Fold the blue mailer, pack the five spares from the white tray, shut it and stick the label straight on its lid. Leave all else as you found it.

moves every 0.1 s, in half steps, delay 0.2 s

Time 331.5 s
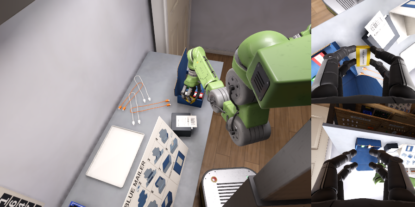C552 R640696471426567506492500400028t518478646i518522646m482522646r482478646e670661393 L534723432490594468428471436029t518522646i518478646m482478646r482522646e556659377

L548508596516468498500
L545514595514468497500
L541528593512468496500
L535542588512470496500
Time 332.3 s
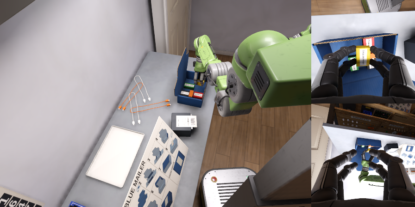C552 R641696471426567506492500400028t518478646i518522646m482522646r482478646e670661392 L553736470503598480461483410029t518522646i518478646m482478646r482522646e557657408

L502558510
Re500498504 L499544502r500478492e498516514
L500524500
hold
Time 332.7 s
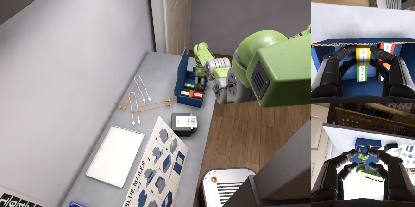C552 R641696471426567506492500400028t518478646i518522646m482522646r482478646e670661392 L554750474504598483466485407029t518522646i518478646m482478646r482522646e557659414

hold
L500498496
Lt500489496i500518493m500518493r500483494
L500502496t500496499i500506498m500506498r500494498
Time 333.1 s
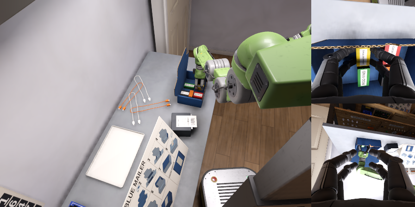C552 R641696471426567506492500400028t518478646i518522646m482522646r482478646e670661392 L554753475504599484466486407029t518522646i518478646m482478646r482522646e557660414

L499504497t500501500i500499500m500499500r500501500
Lt500501500i500499500m500499500r500501500
L499492497t500502500i500499500m500499500r500501500
L500464496t500502500i500498500m500498500r500502500e501512483
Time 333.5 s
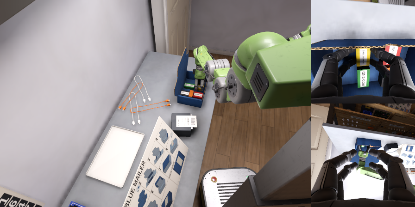C552 R641696471426567506493500400028t518478646i518522646m482522646r482478646e670661392 L554754475504599484466486407032t518524646i518476646m482476646r482524646e557660414

R501496498501500498500 L499434493t500505500i500495500m500495500r500505500e502514475
R506488502500506489500 L497416492r500505500
R511478509500514478500 L497412492500504500500
R513472514502518470500 L499416491502522501500
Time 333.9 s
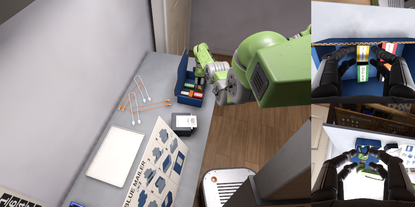C552 R641695472427568506492500400028t518478646i518522646m482522646r482478646e670660392 L554744474504599485466487407039t518528646i518473647m482473646r482527646e557661409

R516466520501518466500 L499420491503540503500
R517466520499520465500 L501424492505562504500
R517468520501520466500 L503428493507578505500
R516468520501520466500 L504430491508584506500t500500501
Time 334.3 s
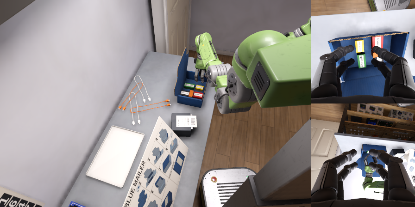C552 R645690476444582514480503402028t518478646i518522646m482522646r482478646e667657393 L553727473500599487448489415043t518530646i518470647m482470646r482529646e559659403

R516468520501520466500 L504430491508586506500
R516466518501520466500 L504430491508586506500
R516468518499520465500 L502430490508584506500
R516470520499520465500 L502432490508584506500
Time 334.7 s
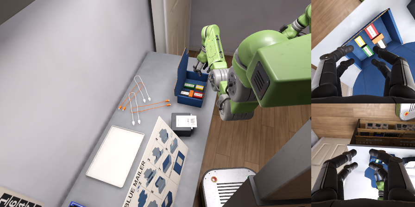C552 R649684481469593521467510406028t518478646i518522646m482522646r482478646e663652395 L554712472491600498409491460043t518530647i518470647m482470646r482530646e561661396

R514470519501518466500 L502432490508584508500
R508480512502512479500 L501432492508584506500
L501432492508584506500
L500430489510584506500
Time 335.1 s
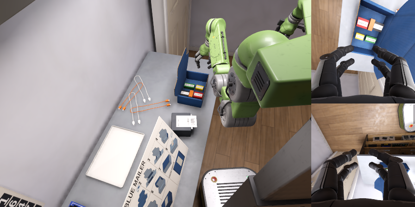C552 R653678485495597524458520411028t518478646i518522646m482522646r482478646e659648400 L555697471489599512403487521043t518530647i518470647m482470646r482530646e561662390

L502434490508578506500
L500460494505550504500
L499486497
hold
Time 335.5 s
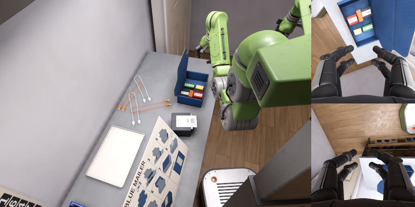C552 R653677485496597524457520412028t518478646i518522646m482522646r482478646e658648399 L555683470495597524431480569043t518530647i518470647m482470646r482530646e560661388

hold
L501498498
hold
R500498494
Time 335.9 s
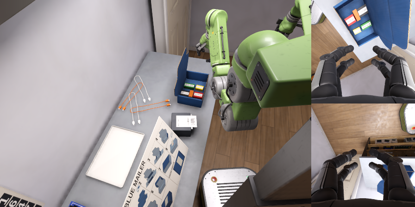C552 R653678485496597524458520412028t518478646i518522646m482522646r482478646e658648399 L555683470496597524433480571043t518530647i518470647m482470646r482530646e560661388

hold
hold
R502500496
hold
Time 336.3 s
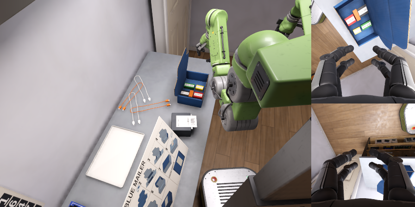C552 R653678485496597524458520412028t518478646i518522646m482522646r482478646e658649399 L555683470496597524433480571043t518530647i518470647m482470646r482530646e560661388

hold
B501497505
R499498497 B503492513
B504485522
B506479531
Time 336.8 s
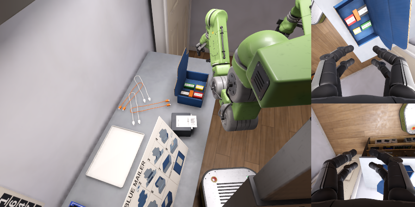C552 R652678485496597524458520411028t518478646i518522646m482522646r482478646e659649400 L554683470495597524432480570043t518530647i518470647m482470646r482530646e560661388

B509473540
R507500499500500500500 B511468548
R504500500 B512463556
B514459563
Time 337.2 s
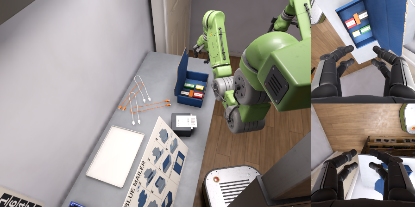C552 R646677492493597524467520408028t518478646i518522646m482522646r482478646e661649410 L550683467493597523425480563043t518530647i518470647m482470646r482530646e565661386

B516455569
B517453573
B518450577
B519448581
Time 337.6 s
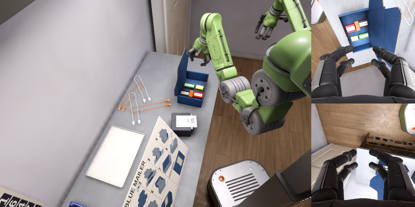C552 R632677503489597522486520403028t518478646i518522646m482522646r482478646e662648426 L542683460489597521415480548043t518530647i518470647m482470646r482530646e573661383

B520447582
B520446583
B520446583
B519447582
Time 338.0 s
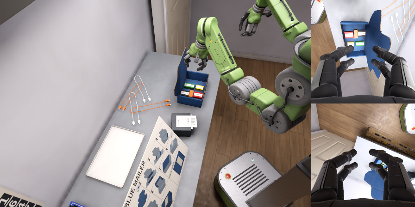C552 R612678513484597519509520403028t518478646i518522646m482522646r482478646e659648445 L535683450484597518406480526043t518530647i518470647m482470646r482530646e583661383

B518449578
B518451576
B517454571
B515457565
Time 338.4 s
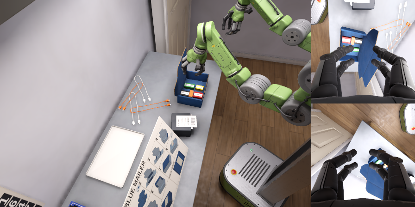C552 R590678518480597514532520407028t518478646i518522646m482522646r482478646e652648463 L530683438480597514402480503043t518530647i518470647m482470646r482530646e592661384

B513461559
B511466552
B509472544
B508477536
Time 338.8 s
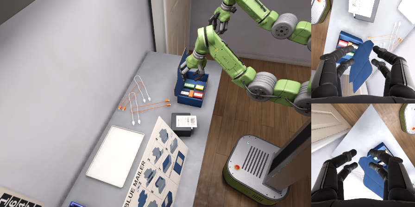C552 R572678518478597510549520415028t518478646i518522646m482522646r482478646e644648475 L528683428478597510403480484043t518530647i518470647m482470646r482530646e599661386

B506483527
B503488518
hold
hold
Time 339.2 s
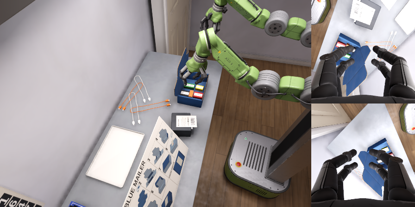C552 R562678517477597508557520420028t518478646i518522646m482522646r482478646e640648480 L528683423477597507405480475043t518530647i518470647m482470646r482530646e603661388

hold
hold
hold
hold
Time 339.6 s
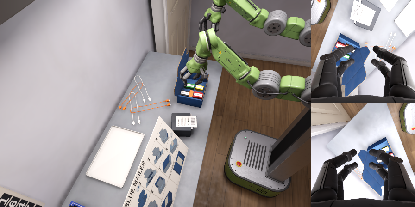C552 R562677516477597508558520421028t518478646i518522646m482522646r482478646e640649480 L528683422477597507406480474043t518530647i518470647m482470646r482530646e603661388

hold
hold
hold
hold
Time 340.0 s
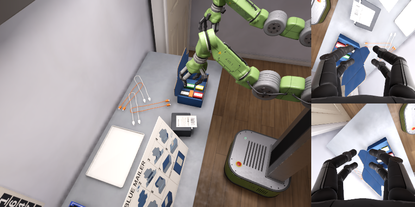C552 R562678516477597508558520421028t518478646i518522646m482522646r482478646e640649480 L528683422477597507405480474043t518530647i518470647m482470646r482530646e603661388

hold
R503500499 L503500499
R503510499e497510501 L503510499e497510501
R503524499e497524501 L502522501e497524501
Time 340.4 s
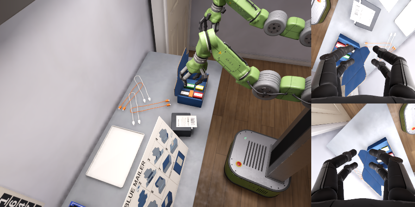C552 R562678516477597508558520421028t518478646i518522646m482522646r482478646e640649480 L528683422477597507406480474043t518530647i518470647m482470646r482530646e603661388

R503536499e497536501 L503536499e497536501
R502546501e497544501 L501546498e497546501
R503552499e497550501 L501554498e498552499
R503550499e497550501 L503550499e497550501
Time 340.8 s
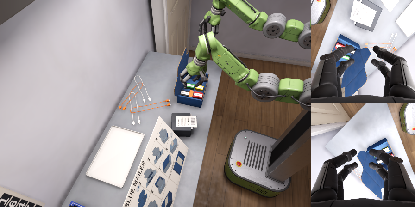C552 R562684516477597508558520421028t518478646i518522646m482522646r482478646e640656480 L528689422477597507405480474043t518530647i518470647m482470646r482530646e603668388

R501542498e497544501 L503544499e497544501
R503538499e497540501 L503538499e497540501
R503538499e497540501 L503538499e497540501
R503540499e497542501 L503540499e497542501
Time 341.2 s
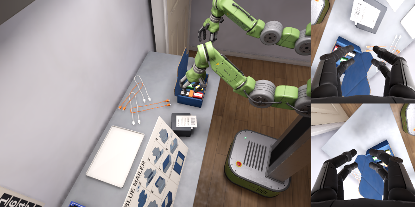C552 R562694516477597508558520421028t518478646i518522646m482522646r482478646e640666480 L528700422477597507405480474043t518530647i518470647m482470646r482530646e603678388

R503540499e497542501 L503540499e497542501
R503540499e497540501 L503540499e497540501
R503538499e497538501 L503538499e497538501
R503534499e497536501 L503534499e497536501
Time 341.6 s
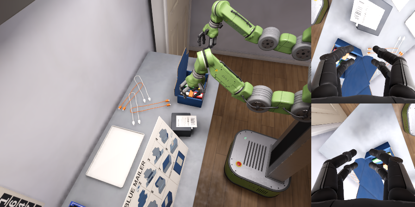C552 R562703516477597508558520421028t518478646i518522646m482522646r482478646e640675480 L528709422477597507406480474043t518530647i518470647m482470646r482530646e603687388

R503532499e497536501 L503532499e495536502
R501524498e495530502 L501524498e492532503
R501512498e495518502 L501512498e494518504
Le497504503
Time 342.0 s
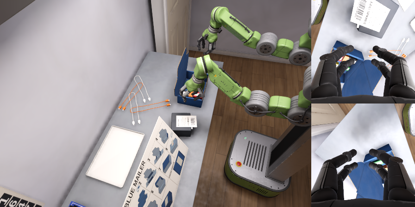C552 R562711516477597508558520421028t518478646i518522646m482522646r482478646e640682480 L528716422477597507405480474043t518530647i518470647m482470646r482530646e603695388

R503498499
hold
hold
L516510535506478500500t500498500i500501500m500501500r500499500
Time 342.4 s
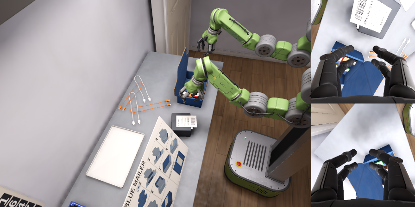C552 R562712516477597508558520421028t518478646i518522646m482522646r482478646e640683480 L528717422477597507406480474043t518530647i518470647m482470646r482530646e603695388

L529520571513454501500t500494500i500505500m500504500r500495500
L536524585515446500500
L535524586517446501500t500494500i500505500m500504500
L534524584517446501500t500497500i500504500m500504500r500496500
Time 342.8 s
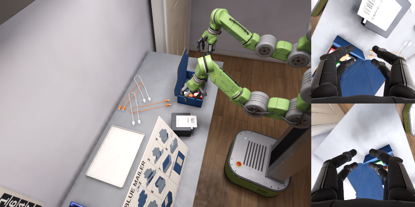C552 R562712516477597508558520421028t518478646i518522646m482522646r482478646e640683480 L532720432475597508413482454037t518526647i518473647m482472646r482527646e606696392

L534524584517444501500i500501500m500501500r500499500
L535524582516446503500t500495499i500507499m500506499r500493499
L534526579516448503500t500500499i500501500m500502500r500498500
L528534564514458502500t500501500i500501500
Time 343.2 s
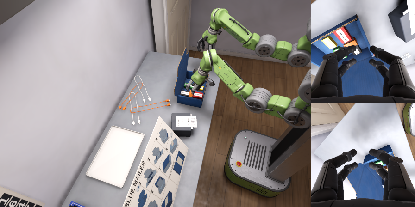C552 R562712516477597508558520421028t518478646i518522646m482522646r482478646e640683480 L539725450472596508439489421029t518522647i518477646m482476646r482524646e609697398

L521542548511468500500
L515552526506482500500
L507558509504492500500
L504560500
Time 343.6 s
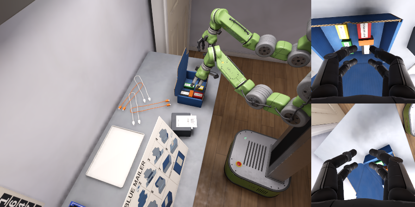C552 R562712516477597508558520421028t518478646i518522646m482522646r482478646e640683480 L544733463469595507464495407027t518522647i518479646m482478646r482521646e612699402

L503554497502500501500
L503542497
L502530496
L501514498
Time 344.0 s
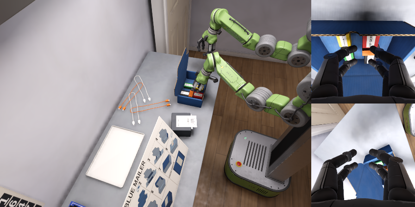C552 R562712516477597508558520421028t518478646i518522646m482522646r482478646e640683480 L545746464469595508466496406028t518522647i518478646m482478646r482521646e613703401

hold
L497506501
L493506501
L490506502
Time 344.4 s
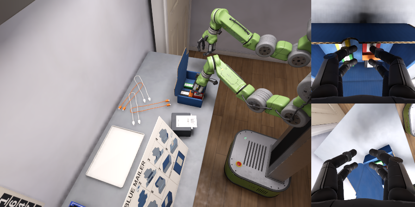C552 R562712516477597508558520421028t518478646i518522646m482522646r482478646e640683480 L545748464468594508466496406027t518522646i518478646m482478646r482521646e613703401

L490506502
L494506500
hold
hold
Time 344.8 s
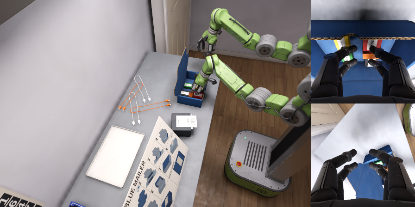C552 R562712516477597508558520421028t518478646i518522646m482522646r482478646e640683480 L543748464468595507466496406027t519521646i518478646m482478646r482521646e612703402

hold
L498506499t500502501
L496504500
L496504500
L496504500t499502501
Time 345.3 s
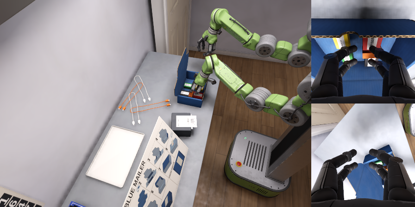C552 R562712516477597508558520421028t518478646i518522646m482522646r482478646e640683480 L542748465468595507466496406027t519521646i518478646m482478646r482521646e611703402

Lt499502501
L499498497t499502502
L499468497
L500432496
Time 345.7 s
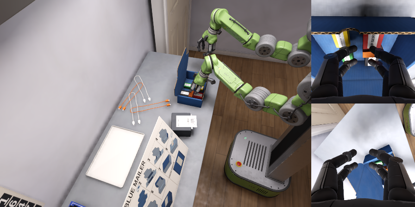C552 R562712516477597508558520421028t518478646i518522646m482522646r482478646e640683480 L542748465469595508466496406027t518522647i518478646m482478646r482521646e611702403

L499410491500508500500t500499499
L495410481498518499500
L481418457497540497500e477480488
L468426437493564495500
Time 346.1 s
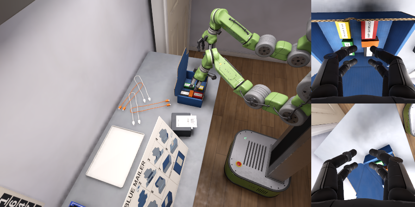C552 R562712516477597508558520421028t518478646i518522646m482522646r482478646e640683480 L541732463469595509460496408028t518522647i518478646m482478646r482521646e610697403

R495492496498494499500 L461432423492576494500
R488482493497484497500 L459432418492580492500t501500500
R480468490492468492500 L459432418492582492500
R470458488489456489500 L458430419492584494500
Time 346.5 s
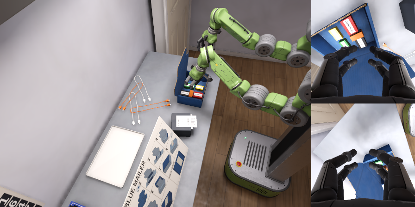C552 R561710516478597506562519424028t518478646i518522646m482522646r482478646e638681481 L534717449480596518420495440028t518522647i518478646m482478646r482521646e602692397

R461454490488452488500 L457432421492582494500
R455458494488452488500 L454438429492578494500
R444470505489460491500 L441454456493570495500
R434484513492468494500 L429472488495562496500
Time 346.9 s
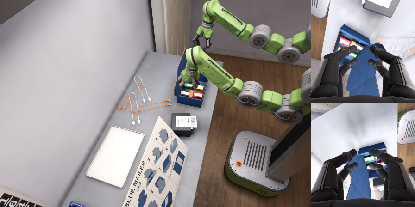C552 R553702513487599491585506448028t518478646i518522646m482522646r482478646e626666487 L524703433496598520400497496028t519522647i518478646m482478646r482521646e590677392

R436500512494476498500 L434494513495546496500
R446514504496484498500 L449512528496530498500
R469528487500492500500 L479528535499514502500
R486538472 L507538535500504504500
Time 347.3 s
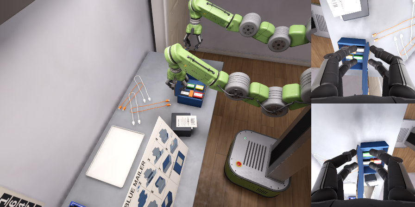C552 R539702515495598483594499465028t518478646i518522646m482522646r482478646e612654493 L510702434507598516405502532028t519522647i518478646m482478646r482521646e574667396

R493546465 L520544535
R494540467 L518542529
R498528480 L509528519
R499512491499500502500
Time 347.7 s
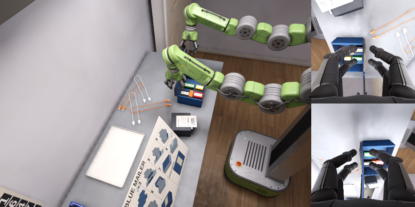C552 R536710509495599484594500466028t518478646i518522646m482522646r482478646e610660489 L512710441506599516406500534028t519522647i518478646m482478646r482521646e574674400

L502500501
hold
hold
hold
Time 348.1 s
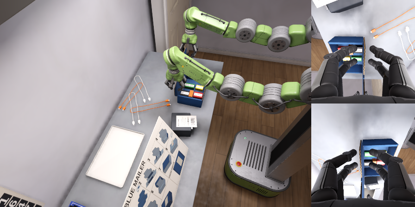C552 R535712508494598483594500466028t518478646i518522646m482522646r482478646e611662489 L512712442506599516406500534028t519522647i518478646m482478646r482521646e575676400

R505498498 L506498496
R505498498
hold
R505496498
